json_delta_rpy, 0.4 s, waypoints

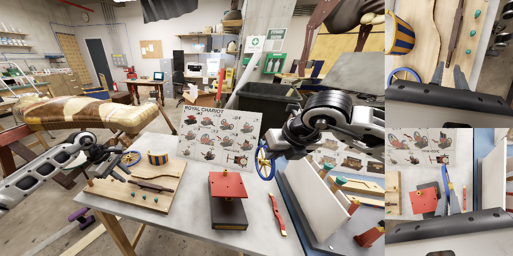R 488 -167 212, 43 6 -90, 16 -99 1, 7. L 431 360 61, 18 -35 -92, -98 3 -21, 24. Base. Camera 129 18 489, 86 17 -49, 20 -98 0

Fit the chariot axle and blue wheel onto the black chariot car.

{"right": {"position": {"x": -0.3, "y": 0.2, "z": 0.2}, "rotation": {"roll": 0.1, "pitch": 0.2, "yaw": 0.0}, "grip": 0.00}, "left": {"position": {"x": 8.3, "y": -15.7, "z": -41.7}, "rotation": {"roll": 0.0, "pitch": 0.0, "yaw": 0.5}}}
